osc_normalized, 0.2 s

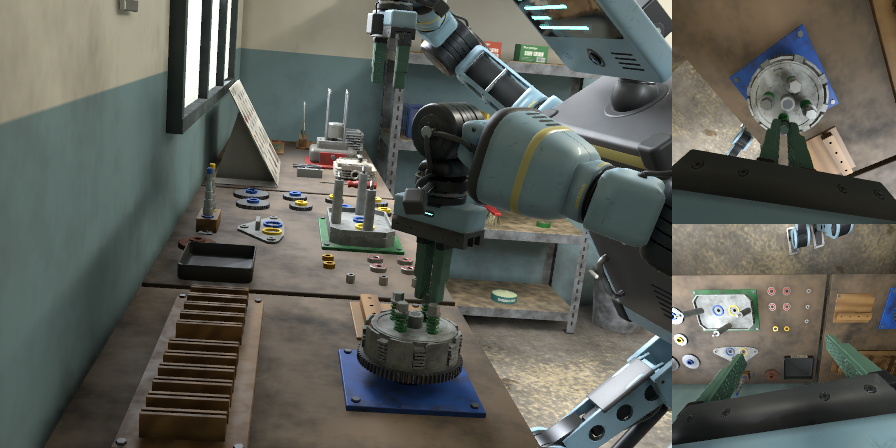R 458 -295 362, 0 0 -100, 0 100 0, 110. L 545 184 123, 0 -1 -100, 53 -85 1, 12. Base. Camera 946 1064 434, -28 -93 -24, -96 27 8

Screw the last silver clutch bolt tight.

[0.000, 0.000, 0.000, 0.000, 0.000, 0.000, -1.00, -0.001, 0.000, -0.002, 0.000, -0.006, -0.010, 1.00, 0.000, 0.000, 0.000]
